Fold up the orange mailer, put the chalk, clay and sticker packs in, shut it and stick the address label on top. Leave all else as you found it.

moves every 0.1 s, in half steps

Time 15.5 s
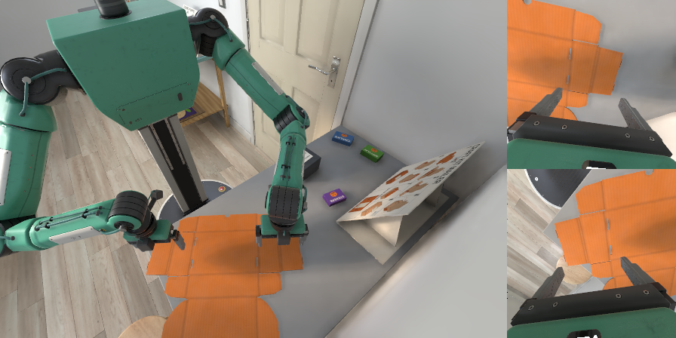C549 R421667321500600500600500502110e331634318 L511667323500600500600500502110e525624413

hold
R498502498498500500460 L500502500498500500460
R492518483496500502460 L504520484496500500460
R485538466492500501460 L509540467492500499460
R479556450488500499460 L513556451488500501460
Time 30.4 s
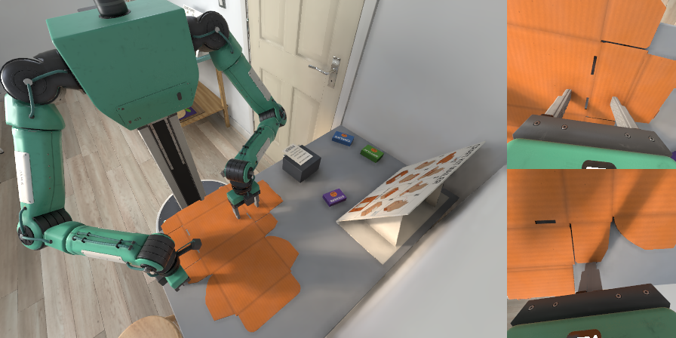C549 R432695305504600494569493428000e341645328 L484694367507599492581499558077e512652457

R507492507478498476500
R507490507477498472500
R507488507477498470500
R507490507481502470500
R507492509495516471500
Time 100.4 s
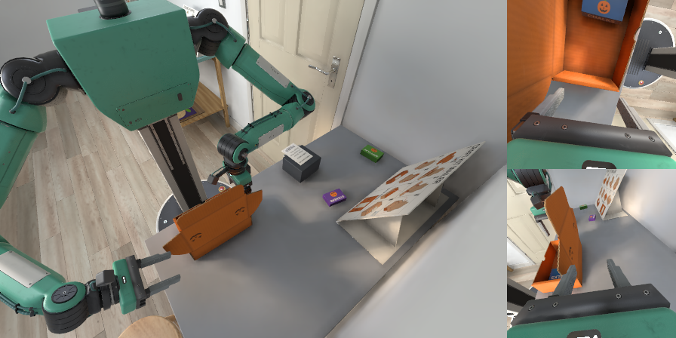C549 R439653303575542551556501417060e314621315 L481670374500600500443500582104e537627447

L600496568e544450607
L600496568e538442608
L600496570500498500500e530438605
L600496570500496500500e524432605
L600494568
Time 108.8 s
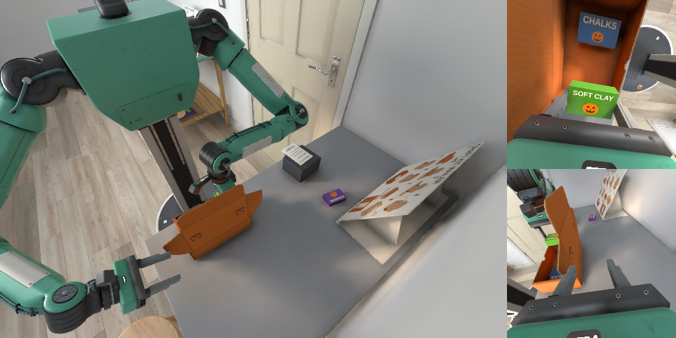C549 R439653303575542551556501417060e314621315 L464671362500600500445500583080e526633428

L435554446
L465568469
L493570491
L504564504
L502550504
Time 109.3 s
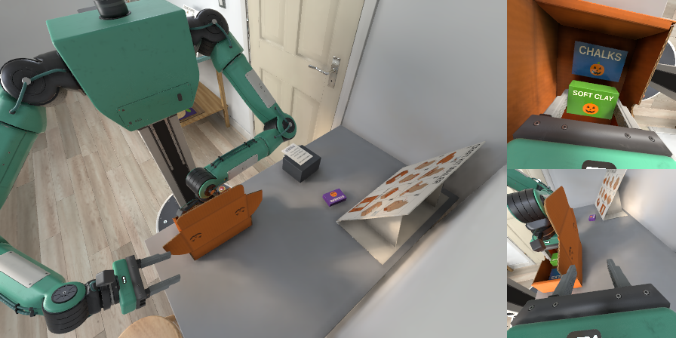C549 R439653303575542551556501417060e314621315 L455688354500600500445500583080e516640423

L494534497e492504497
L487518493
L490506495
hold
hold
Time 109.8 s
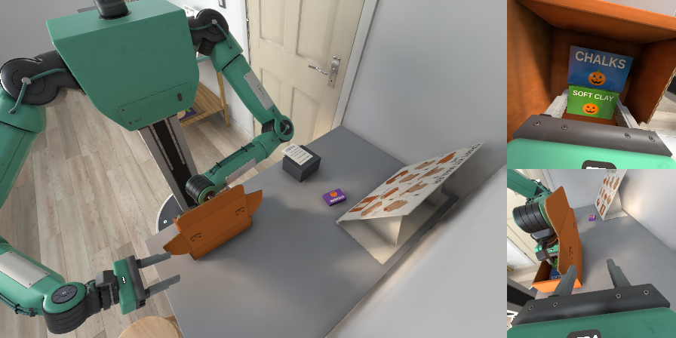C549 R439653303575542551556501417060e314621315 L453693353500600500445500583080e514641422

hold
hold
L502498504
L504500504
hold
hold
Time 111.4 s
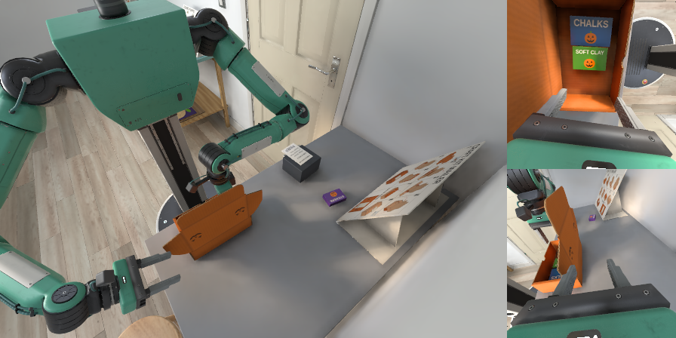C549 R439653303575542551556501417060e315621315 L468671366500600499461501592094e529631430

L584496566502562500500
L581500560502566500500
L583500556500566500500
L596500551500568500500
L607500540500564500500e545428579
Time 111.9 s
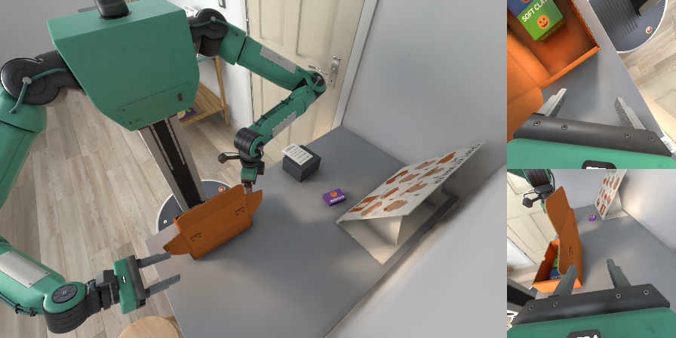C549 R439653303575542551556501417060e314621315 L493671380500600500523500597094e545616454

L618502523500558500500
L624502508500550500500
L625502500500544500500
L625502496500542500500
L625504494498542498500
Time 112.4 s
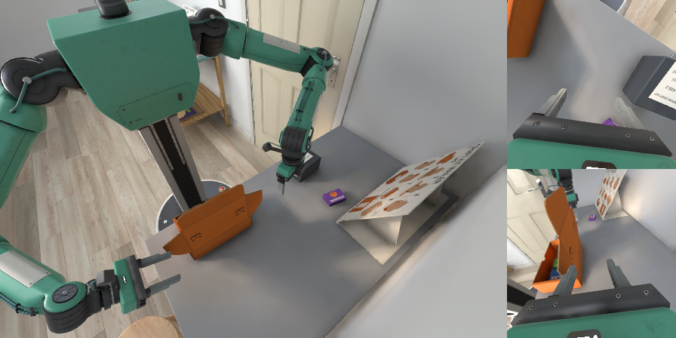C549 R439653303575542551556501417060e314621315 L527673382499600500563500577094e552601469

L625504494498542498500
L625502496500542498500e508476503
L625502494498542498500e507480495
L623506494498542498500e505488488
L615514495500538498500
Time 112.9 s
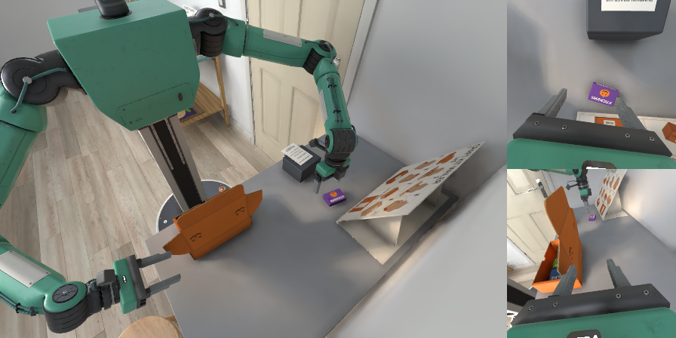C549 R439653303575543551556501417060e314621315 L561675380500600500588500547094e554596470

L577530497500526498500
L536544497498514500500
L510534501
hold
L498498502500500498500
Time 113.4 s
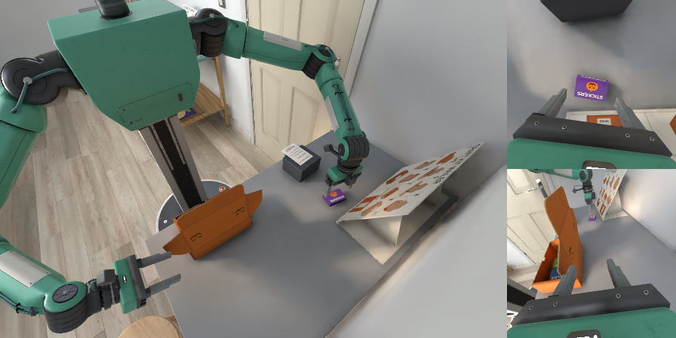C549 R440653303575543551556501417060e314621315 L569682380499600500592501539094e553598467

hold
hold
hold
L496498500
L494498499
hold
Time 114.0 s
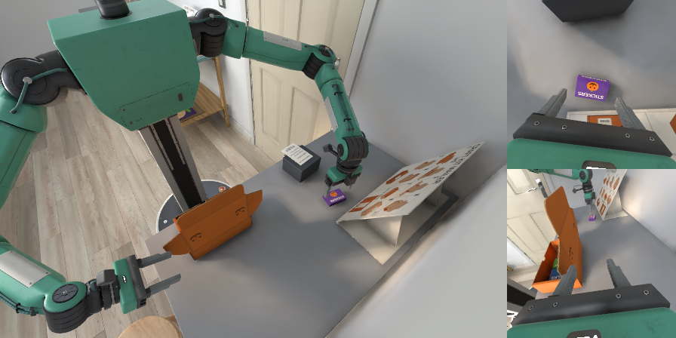C549 R439653303575543551556501417060e314621315 L569682379500600500592500539094e553598467

hold
hold
L500516500500502500500
L500534500500504500500
L500538500
L500534500
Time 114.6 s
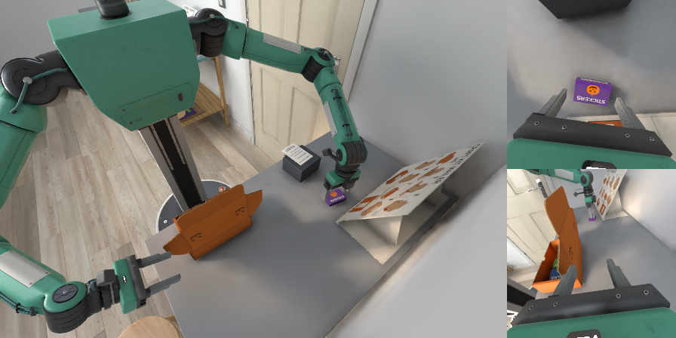C549 R440653303575543551556501417060e314621315 L569688379500600500593500537094e553601465

L500534502
L498530502
L500516500
hold
hold
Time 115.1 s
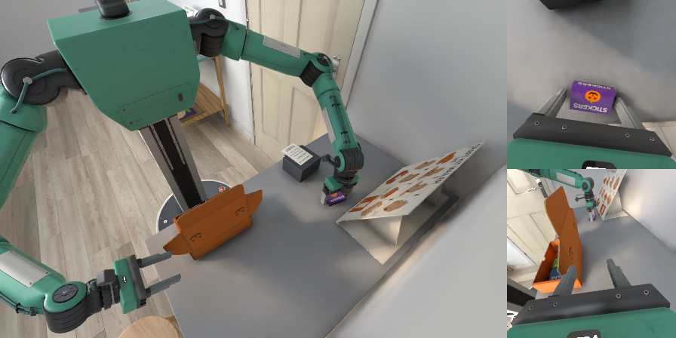C549 R439653303575543551556501417060e314621315 L569694379500600500593500537094e551604463

hold
hold
L498498502500500500475
hold
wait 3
L500498502500500500494
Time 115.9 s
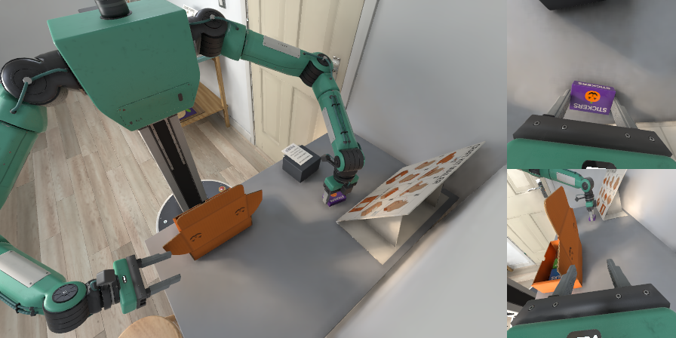C549 R439653303575543551556501417060e314621315 L569694379500600500593500537074e551604463

L500492502
L498462502
L496428502e511466511
L484402502500496500500
L465398505500490500500
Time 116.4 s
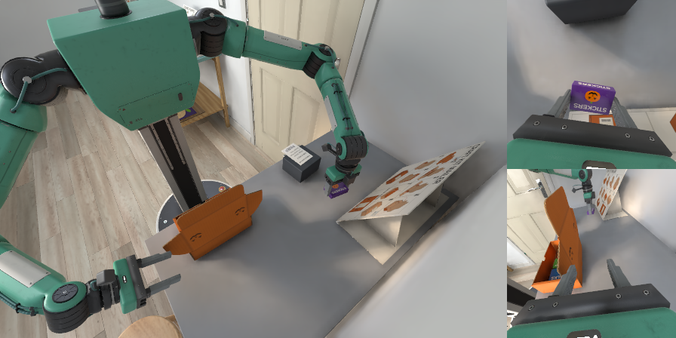C549 R440653303575542551556501417060e314621315 L567678379500600500592500539073e553597467

L429426507500478500500
L397462508502466502500
L380486511502462502500
L379496509500460502500
L376500510500460502500e497514490
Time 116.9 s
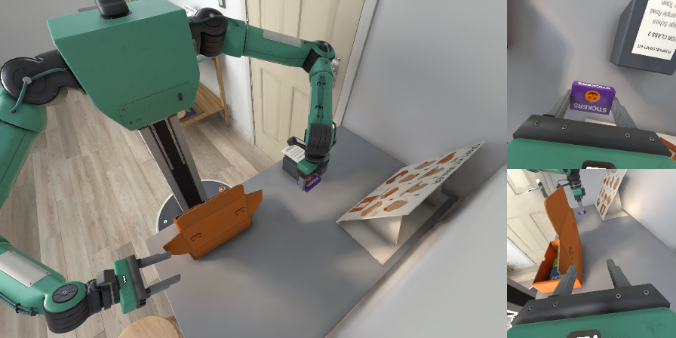C549 R439653303575542551556501417060e314621315 L538670381500600500574500567073e553597472

L376500510502460502500
L378500511502462500500
L378500511500462500500
L378500511500458502500
L379500507500456502500
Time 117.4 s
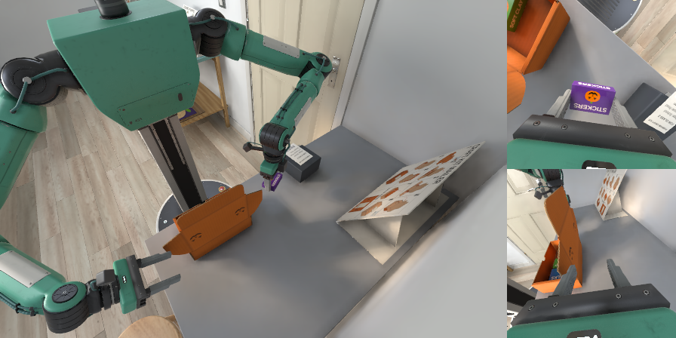C549 R439653303575542551556501417060e314621315 L506670383500600500544500590073e551605465

L388498497502448500500
L399498486502440500500
L418500476500438500500
L439500470500436500500e469544443
L451498467500436502500e469538447
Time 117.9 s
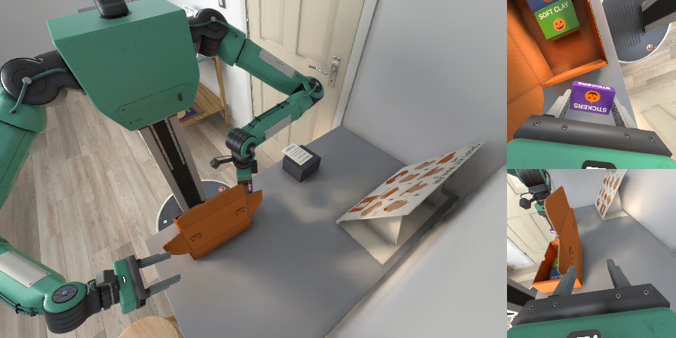C549 R439653303575542551556501417060e315621315 L483670377500600500488500599073e543619449

L453498463498436500500e463542448
L448502459498436500500e455544444
L444508453500442500500
L444532451500464500500
L448558453498486500500
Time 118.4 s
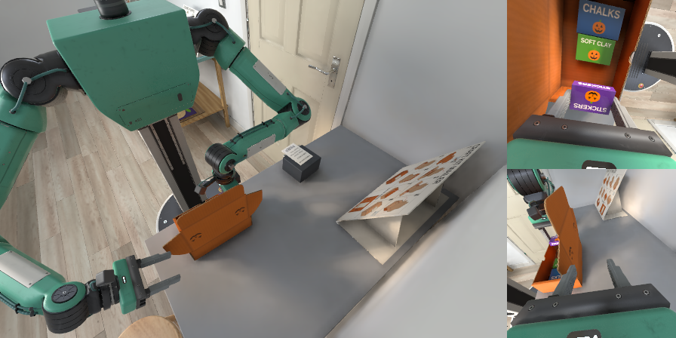C549 R439653303575542551556501417060e314621315 L468676365500600501445500583073e531631434

L471570471498496500500
L491568493
L502560502e493512511
L502548504e495506508
L494532497
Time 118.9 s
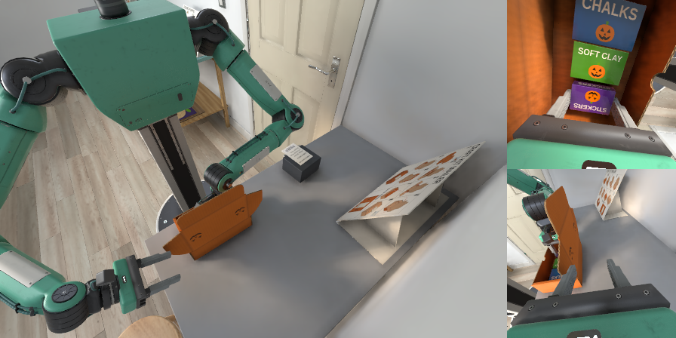C549 R439653303575542551556501417060e314621315 L466692362500600500444500583073e525637433

L485518493
L488506495
L496502500
hold
hold
L500498502500500500500
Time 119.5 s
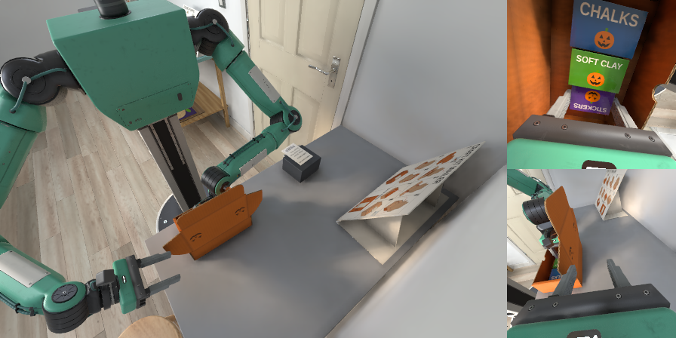C549 R439653303575542551556501417060e315621315 L464693361501600500444501583073e523638432

hold
hold
hold
L502498502500500500512
hold
hold
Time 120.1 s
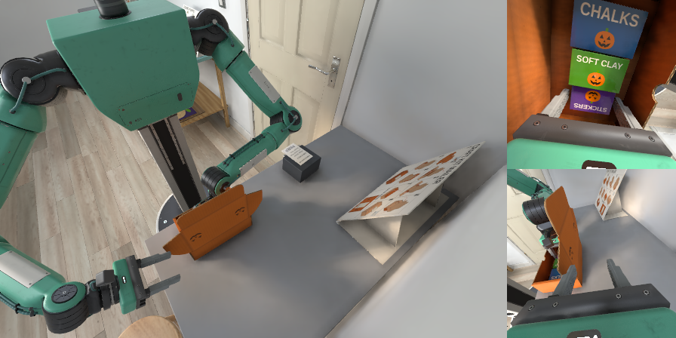C549 R439653303575542551556501417060e314621315 L464693361501600500444501583085e523638432

hold
hold
L500472504500500502500
L500440504
L509414509497500506500
L520402518493500511500e540466520
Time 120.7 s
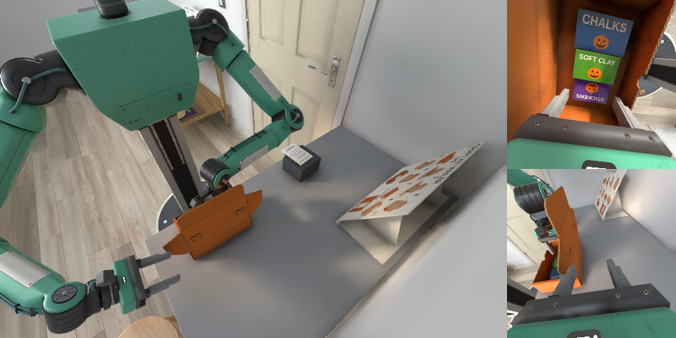C549 R439653303575542551556501417060e314621315 L464682361498600499444500583085e525636432

L543412534484500523500e560462570
L564432546477500534500e570460627
L575444555474500542500e565450661
L577444556472500544500
L576440543472500546500
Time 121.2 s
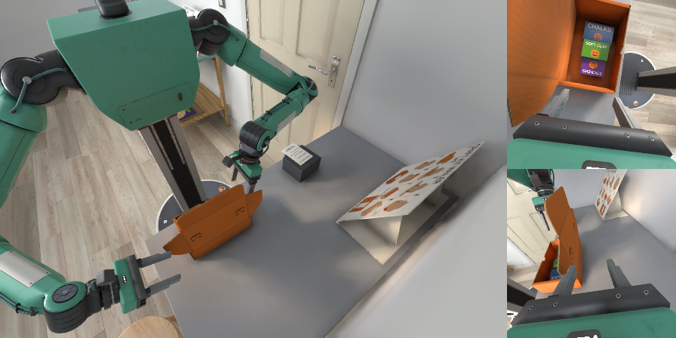C549 R440653303575542551556501417060e314621315 L481663373469593479444500583085e541623465

L576436525469500547500
L572430485467500551500
L561430446465498551500
L534446419470498545500
L500470412474498538500
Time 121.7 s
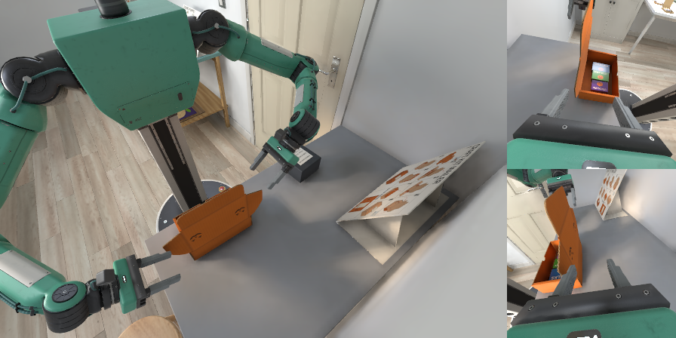C549 R439653303575543551556501417060e315621315 L497646366434561457445499583085e543616482

L459500420484498525500
L428528435
L426534451
L441528464
L467516483500500500500
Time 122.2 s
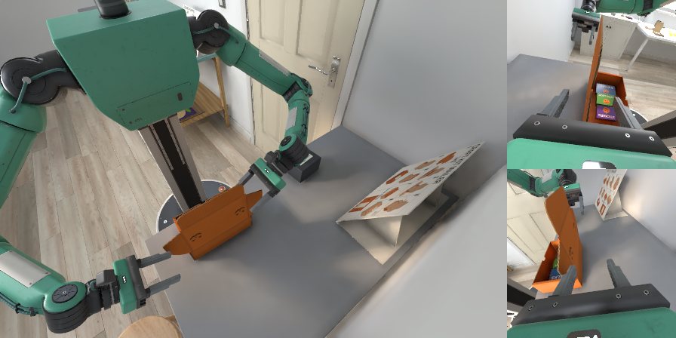C549 R439653303575542551556501417060e315621315 L482651349428550452444499583085e537629467

L490504495
L498500502
hold
hold
hold
L502498502
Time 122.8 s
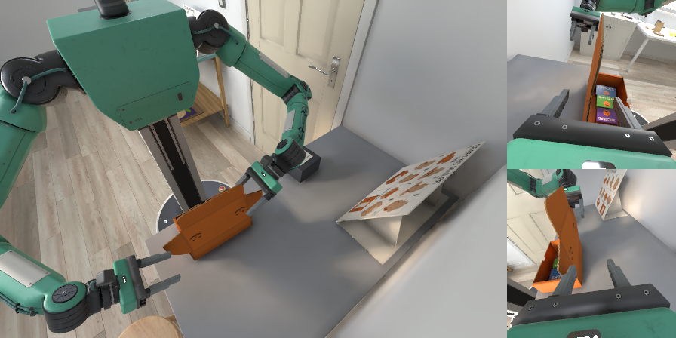C549 R439653303575542551556501417060e314621315 L481652348428550452444499583085e536630465

hold
L502498504
hold
hold
L504500498500500500460
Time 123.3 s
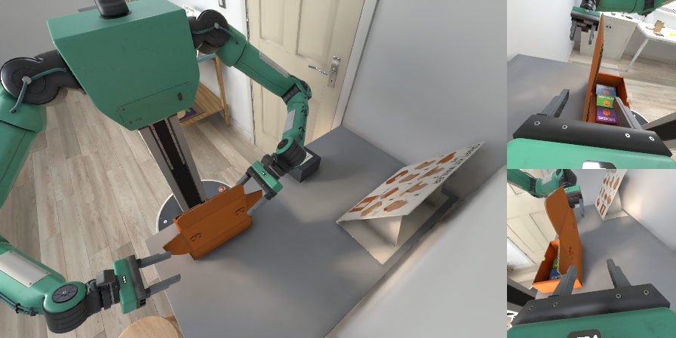C549 R439653303575542551556501417060e314621315 L481652348428550452444498583084e536630466

L510500497500498500460
L508498499498498500460
L504498502498500498460
L500498502500500498467
L498498502500500500500
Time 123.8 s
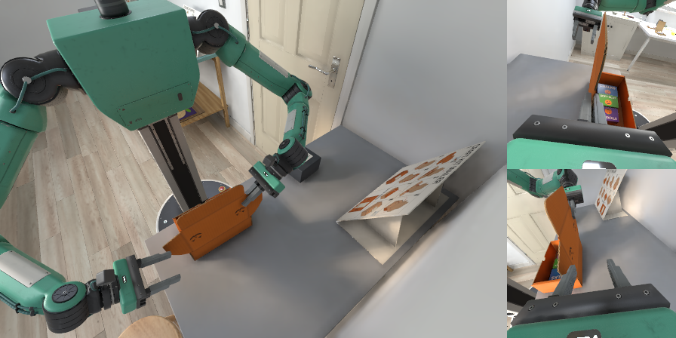C549 R439653303575542551556501417060e315621315 L483652348428550452444499583003e536630466

hold
hold
R488498521
R478498542500498500500
R477498550
R483498551
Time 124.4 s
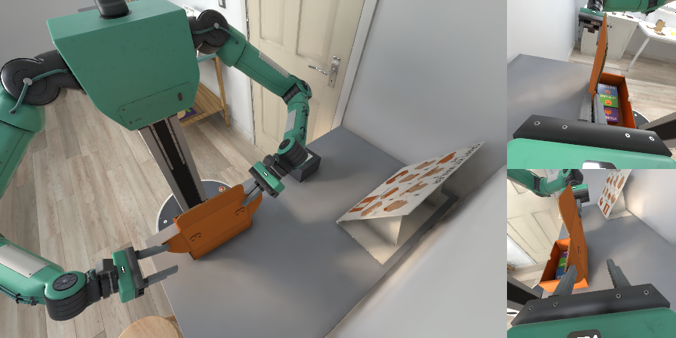C549 R436653310574543552557501418059e310619317 L483652348428550452444499583003e536630466

R493498552
R505498553
R519498552
R530498547
R541498536
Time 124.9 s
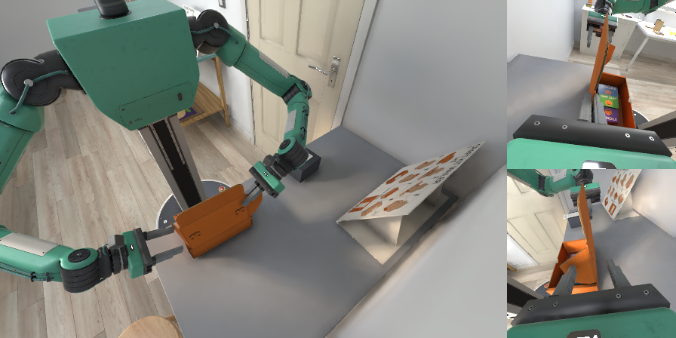C549 R438653323574543552557501418059e308620318 L483652348428550453445499583003e536630465

R546498526
R547498516
R544498506
R528500501 L498498502
hold
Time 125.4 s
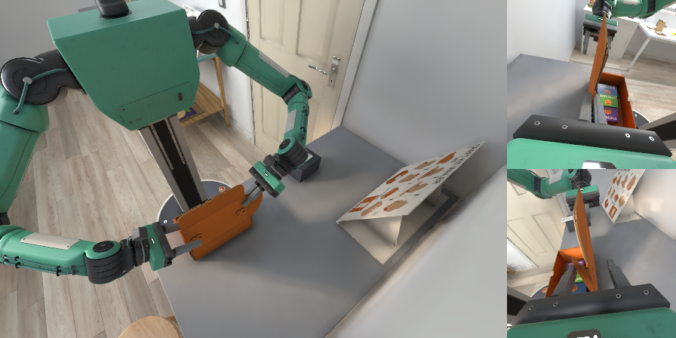C549 R449653326574543552557501418060e318625316 L483652348428550452444499583003e536630466

R500498502
hold
R500498502500500500460
R498498504500500500460
R495498508500500498460
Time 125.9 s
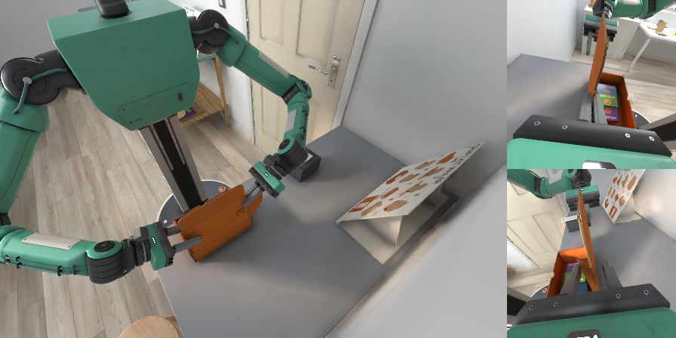C549 R449653326574543552557501418030e318625316 L483652348429550451443499582003e536630466

R495498508500502498476
R495498508
R497498506
hold
R500498502498500500497
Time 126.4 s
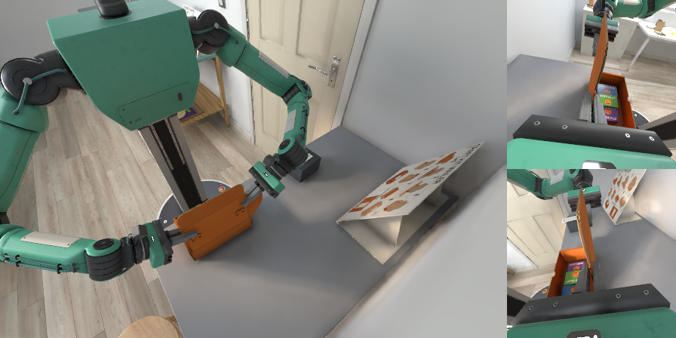C549 R448653327574542552557501418008e316625317 L483652348428550452444499583003e536630466

hold
R500498502
hold
hold
hold
R502498504
R502496504
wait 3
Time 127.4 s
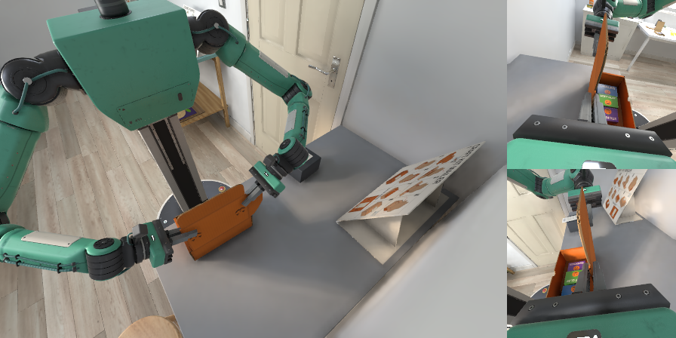C549 R449652328574542552557501418007e317625317 L483652348428550452444499583003e536630466

L498498500500498500540
L498498500500498500540
L498500502500500500540
L498500502500500500532
hold
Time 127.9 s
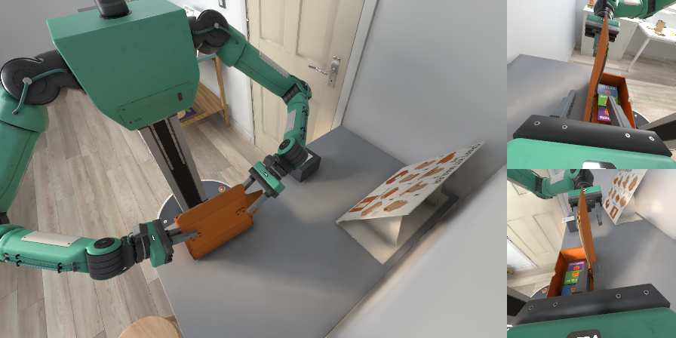C549 R449652328574542552557501418007e317625317 L483652348428550452444499583060e536630466

R500498502
L513488511
L536474527
L559460540
L574450543
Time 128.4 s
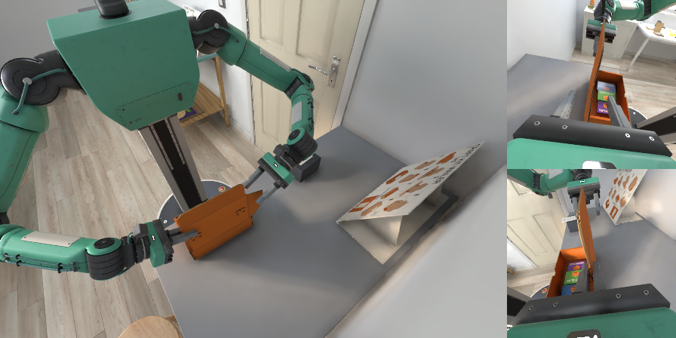C549 R449652328574542552557500418007e317625317 L492645354428550451444499583060e539626471

L579460514
L572488461500500502500
L546524440495500506500
L510558461493500511500
L482560498493500511500
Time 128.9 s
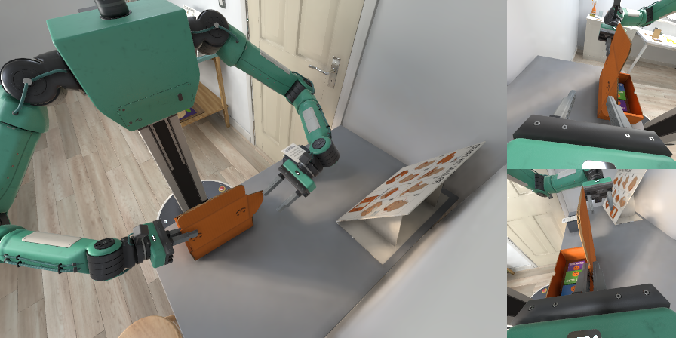C549 R449653328574542552557501418007e317625317 L504650346425544450444498583060e538627466

L469534525e486516523
L467508535e497498532
L463500535e499498530
L455502526e496502522
L450500517
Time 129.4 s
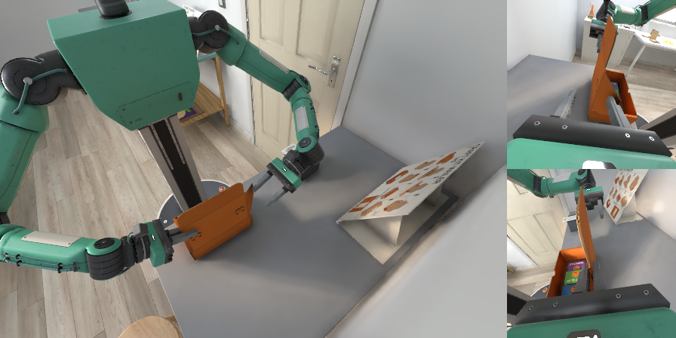C549 R449653328574543553558500418007e317625317 L495653354425543449444499583059e536629474

L447500507
L448500495
L451500483
L456498474
L465498465
